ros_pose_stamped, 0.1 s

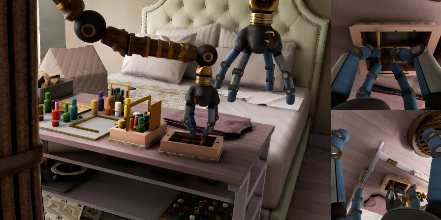R 414 -502 326, 0 0 -100, 0 100 0, 195, tips 0 -110 179, 109 0 179, 0 109 179, -109 0 179. L 618 -207 88, 0 0 -100, -93 36 0, 36, tips 0 28 179, 28 0 179, 0 -28 179, -28 0 179. Base. Camera -594 -1002 553, 76 60 -26, 63 -77 6
right_pose: {position: {x: 0.4139, y: -0.5016, z: 0.3260}, orientation: {x: 0.000, y: -1.000, z: -0.001, w: 0.001}}
right_gripper: {position: 0.1954}
right_thumb: {thumb_x: 0.0000, thumb_y: -0.1096, thumb_z: 0.1789}
right_index: {index_x: 0.1094, index_y: 0.0000, index_z: 0.1790}
right_middle: {middle_x: 0.0000, middle_y: 0.1094, middle_z: 0.1790}
right_ring: {ring_x: -0.1094, ring_y: 0.0000, ring_z: 0.1790}
left_pose: {position: {x: 0.6179, y: -0.2069, z: 0.0884}, orientation: {x: 0.567, y: -0.824, z: 0.001, w: 0.001}}
left_gripper: {position: 0.0358}
left_thumb: {thumb_x: 0.0000, thumb_y: 0.0276, thumb_z: 0.1787}
left_index: {index_x: 0.0282, index_y: -0.0001, index_z: 0.1789}
left_middle: {middle_x: 0.0001, middle_y: -0.0278, middle_z: 0.1789}
left_ring: {ring_x: -0.0279, ring_y: 0.0002, ring_z: 0.1789}
base: {forward: 0.0000, left: 0.0000, turn_left: 0.000}

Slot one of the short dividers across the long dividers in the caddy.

right_pose: {position: {x: 0.4139, y: -0.5018, z: 0.3259}, orientation: {x: 0.000, y: -1.000, z: -0.001, w: 0.001}}
left_pose: {position: {x: 0.6176, y: -0.2065, z: 0.0789}, orientation: {x: 0.567, y: -0.824, z: 0.001, w: 0.001}}
left_gripper: {position: 0.0356}
left_thumb: {thumb_x: 0.0000, thumb_y: 0.0283, thumb_z: 0.1786}
left_index: {index_x: 0.0284, index_y: -0.0001, index_z: 0.1790}
left_middle: {middle_x: 0.0001, middle_y: -0.0280, middle_z: 0.1790}
left_ring: {ring_x: -0.0278, ring_y: 0.0003, ring_z: 0.1789}
base: {forward: 0.0000, left: 0.0001, turn_left: 0.000}
